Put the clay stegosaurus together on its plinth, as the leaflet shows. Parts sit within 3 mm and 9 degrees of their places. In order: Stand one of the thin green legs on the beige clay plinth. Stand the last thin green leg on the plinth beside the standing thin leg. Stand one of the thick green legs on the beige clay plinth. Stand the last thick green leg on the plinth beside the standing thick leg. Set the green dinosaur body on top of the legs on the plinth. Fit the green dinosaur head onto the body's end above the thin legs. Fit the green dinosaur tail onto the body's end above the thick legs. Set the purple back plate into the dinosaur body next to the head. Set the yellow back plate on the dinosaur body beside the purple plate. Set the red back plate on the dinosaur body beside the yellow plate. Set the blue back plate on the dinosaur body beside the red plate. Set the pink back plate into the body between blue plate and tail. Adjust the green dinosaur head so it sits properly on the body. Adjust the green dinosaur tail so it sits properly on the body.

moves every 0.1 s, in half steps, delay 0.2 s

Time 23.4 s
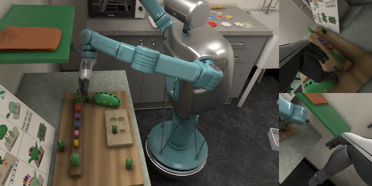C539 R480594517500600500403500475096t515488623i521606624m504606625e505583586 L455658441500600500499500600038t515480624i521427626m504427625e516608428

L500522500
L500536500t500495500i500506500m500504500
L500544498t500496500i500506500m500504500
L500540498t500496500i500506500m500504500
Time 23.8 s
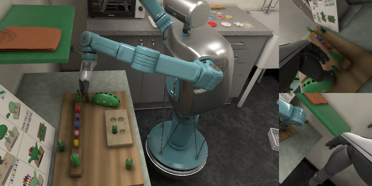C539 R480594517500600500403500475096t515488623i521606624m504606625e505583586 L455661441500600500499500600030t515476624i521431626m504430625e516608428

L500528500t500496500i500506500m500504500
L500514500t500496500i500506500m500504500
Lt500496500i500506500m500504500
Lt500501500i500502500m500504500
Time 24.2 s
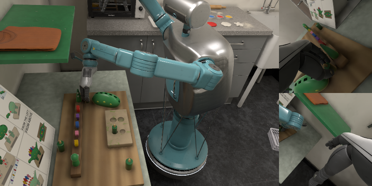C539 R480594517500600500403500475096t515488623i521606624m504606625e505583586 L455669441500600500499500600019t516471624i521438626m504435625e515612427

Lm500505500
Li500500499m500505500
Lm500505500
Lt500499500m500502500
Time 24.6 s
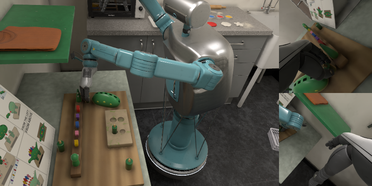C539 R480594517500600500403500475096t515488623i521606624m504606625e505583586 L455669440500600500499500600016t515472625i521440626m504440625e515612427

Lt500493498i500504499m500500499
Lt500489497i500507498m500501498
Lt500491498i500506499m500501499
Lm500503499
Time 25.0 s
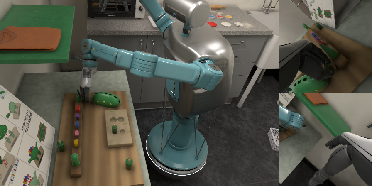C539 R480594517500600500403500475096t515488623i521606624m504606625e505583586 L455669440500600500499500600014t515471624i521441625m504441625e515612427

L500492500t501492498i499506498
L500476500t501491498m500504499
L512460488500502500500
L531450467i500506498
